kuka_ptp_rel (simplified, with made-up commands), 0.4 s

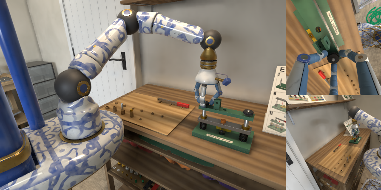R joints -16 54 -69 92 53 72 160, 507 -222 151, 1 0 -100, -73 69 0, 36, tips 0 -26 146, 23 12 146, -22 15 147. Torso joints 534. Base. Camera -104 -559 464, 59 72 -38, 76 -65 -6

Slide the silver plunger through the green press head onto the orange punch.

PTP_REL {A1 -1.36, A2 -2.32, A3 -1.64, A4 -0.34, A5 -2.22, A6 1.91, A7 0.31}
GRIP(37.2)
SET_index({index_x -0.5, index_y 1.1, index_z -0.3})
SET_middle({middle_x -0.6, middle_y -1.4, middle_z 0.2})
